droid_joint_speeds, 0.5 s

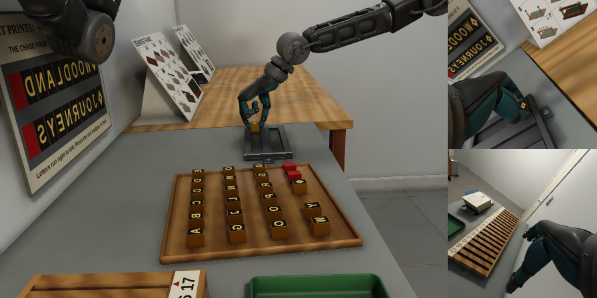R joints 17 20 6 118 21 -98 4, 532 -331 1217, 0 0 -100, 100 0 0, 96, tips 15 -12 123, 21 106 124, 4 106 125, -13 107 122. L joints -30 33 -77 114 -17 -40 -9, -91 -37 912, 0 0 -100, 0 100 0, 10, tips 15 -29 124, 16 -62 126, 7 -45 63, -10 -43 56. Torso joints 676. Camera 894 -45 1213, -93 -8 -35, -5 100 -8

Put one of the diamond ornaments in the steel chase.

[0.00, 0.00, 0.00, 0.00, 0.00, 0.00, 0.00, 0.00, 0.000, 0.000, 0.000, 0.000, 0.000, 0.000, 0.000, 0.000, 0.000, 0.000, 0.000, 0.000, -0.01, 0.03, -0.01, 0.11, 0.00, -0.08, -0.02, 0.74, -0.003, 0.051, 0.010, -0.007, -0.056, 0.011, -0.001, -0.001, 0.007, 0.000, 0.001, 0.007, 0.000]
